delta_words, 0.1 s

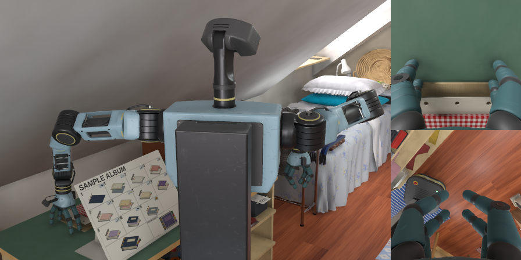R 379 708 1576, 0 100 0, 98 0 19, 20, tips 19 -18 131, 19 18 131, -19 18 131, -19 -18 131. L -532 832 1527, -5 100 -6, -78 0 63, 112, tips 19 66 131, 19 -66 131, -19 -66 131, -19 66 131. Base. Camera 850, -1 29 96, 100 3 0

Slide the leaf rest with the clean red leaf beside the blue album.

R right 0 tipaway 0t500500500i500500500m500500500r500500500 L right 1 tipaway 0t500499500i500500499m500501501r500498501 B508497500
